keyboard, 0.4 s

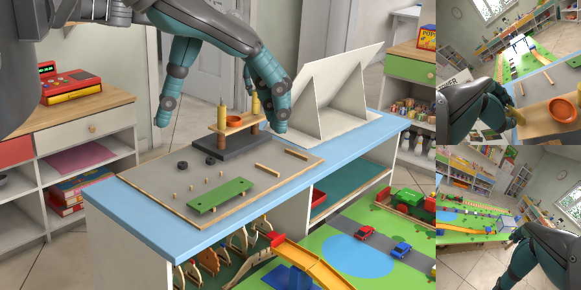R 2 197 469, 0 100 0, 100 0 7, 96, tips 15 -12 123, 21 106 124, 4 106 125, -13 107 122. L 123 517 1408, -1 100 0, -86 -1 51, 17, tips 16 -29 124, 24 -62 125, 6 -61 125, -10 -43 56. Base. Camera 682, 0 44 90, 100 -1 0

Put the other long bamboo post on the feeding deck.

L> f6 x15 thumb 1 0 0
